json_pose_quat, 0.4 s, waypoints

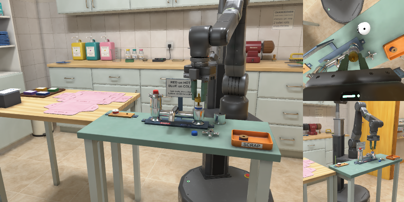R 375 -292 934, 0 0 -100, 77 64 0, 29. Camera 1239 -562 1175, -96 10 -27, 11 99 -3
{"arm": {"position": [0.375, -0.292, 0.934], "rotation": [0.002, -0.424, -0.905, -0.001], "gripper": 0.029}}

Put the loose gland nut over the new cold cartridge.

{"arm": {"position": [0.375, -0.293, 0.919], "rotation": [0.002, -0.563, -0.826, 0.000], "gripper": 0.019}}
